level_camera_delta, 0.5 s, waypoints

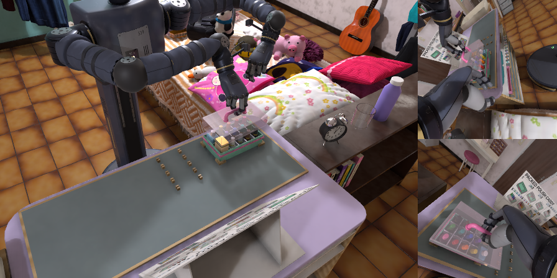R 111 656 854, 0 100 0, 54 0 -84, 8, tips 14 34 124, 23 57 125, 6 57 126, -10 43 56, -22 42 51. L 197 670 1093, 0 100 0, 54 -1 84, 24, tips 15 -27 124, 24 -66 125, 6 -66 125, -10 -40 66, -21 -39 60. Base. Camera 831, 2 68 73, 100 -3 0

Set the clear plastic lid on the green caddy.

R500528500497497499492t500509498i499496498m500496497r500499500l500500500 L499500500500500500501t500500500i500500500m500500500l499500499 B500500500
